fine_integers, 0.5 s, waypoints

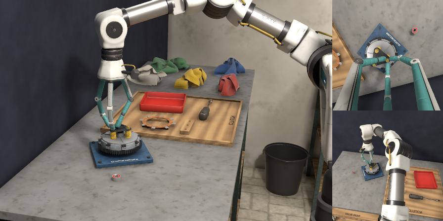R 676 29 106, 0 0 -100, 77 64 0, 12, tips 0 -12 199, 11 6 200, -11 7 199. Base. Camera 274 1241 609, 18 -92 -34, -98 -20 2
67624,2862,10574,-13330,-28409,54,1190,0,-1177,19943,1090,646,19951,-1074,661,19920,0,0,0

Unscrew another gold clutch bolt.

67641,2914,10394,-5364,-30928,53,0,0,-379,19733,123,29,19654,-225,137,19641,-5,3,0
